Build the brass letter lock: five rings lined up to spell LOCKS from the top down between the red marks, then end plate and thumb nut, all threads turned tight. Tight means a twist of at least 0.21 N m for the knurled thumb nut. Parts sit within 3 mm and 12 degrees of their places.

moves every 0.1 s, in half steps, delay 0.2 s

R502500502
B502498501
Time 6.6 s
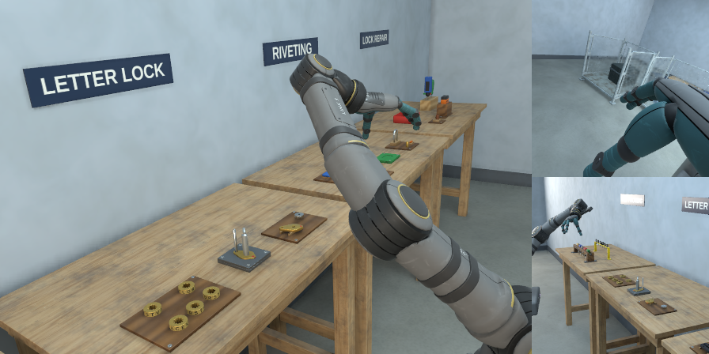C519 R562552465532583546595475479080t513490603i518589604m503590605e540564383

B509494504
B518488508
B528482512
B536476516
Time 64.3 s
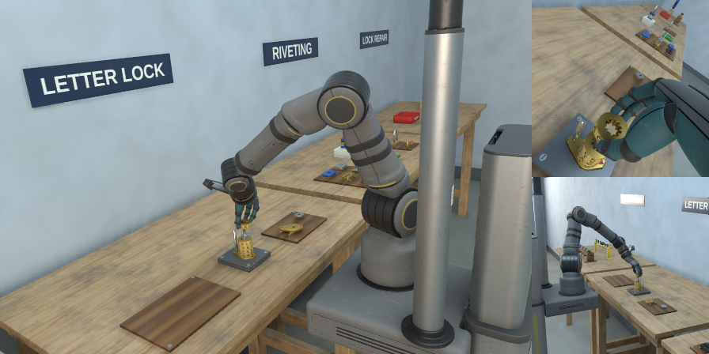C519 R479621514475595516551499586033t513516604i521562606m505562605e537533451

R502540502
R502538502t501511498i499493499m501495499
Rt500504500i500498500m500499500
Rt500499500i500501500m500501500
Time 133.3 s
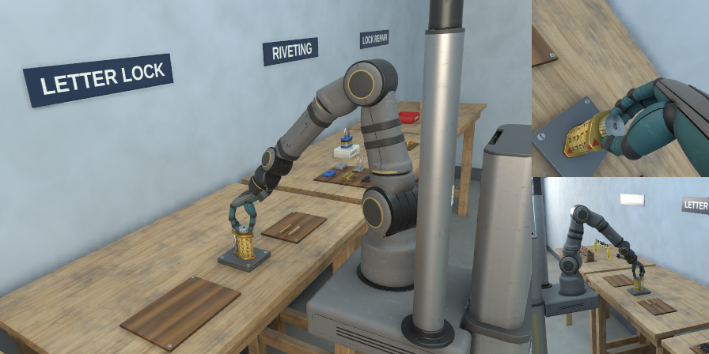C519 R479625515501600500411501546021t511523604i520557605m505556604e553529471

R500500502500546500500t505524491
R500498502500550500500
R500498504500554500500
R500498504502554500500
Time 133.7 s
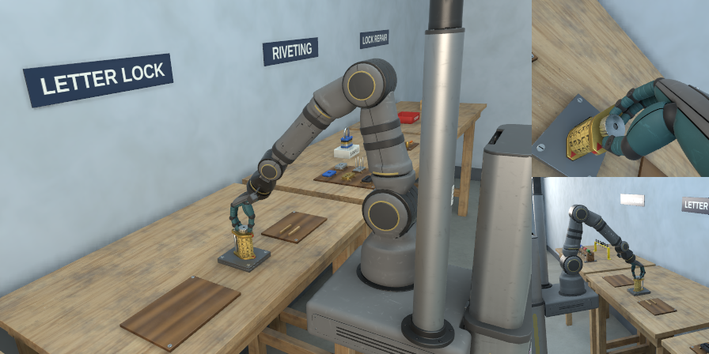C519 R479625514500600499424501565021t510523604i520557605m505557604e552528467

R500498504502560500500
R500498504502578500500
R500498504502596502500
R500498504502580502500
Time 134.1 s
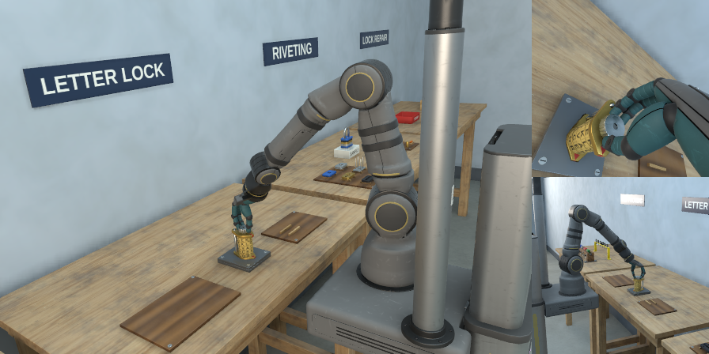C519 R479625514500600500447501585021t510523604i520557605m505557604e550529466

Rt508524491
R500500502500520500500
R500500502
Rt511524491
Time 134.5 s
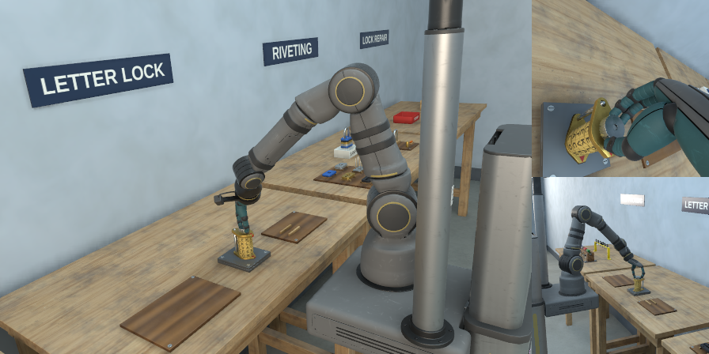C519 R479624515499600500484500599021t508523604i520556605m506557604e544530465

hold
R500498504500526500500
R500498504500568500500
R500500502500586500500
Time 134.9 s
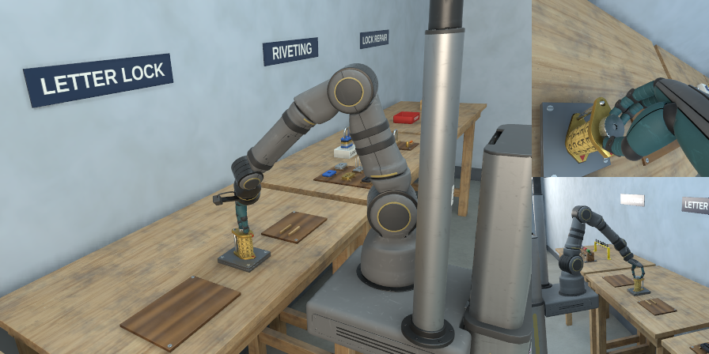C519 R479625515500600500485500599021t509522604i520556605m506556604e544530465

R500500500500568500500
Rt511525491m499490497
R500500502
hold
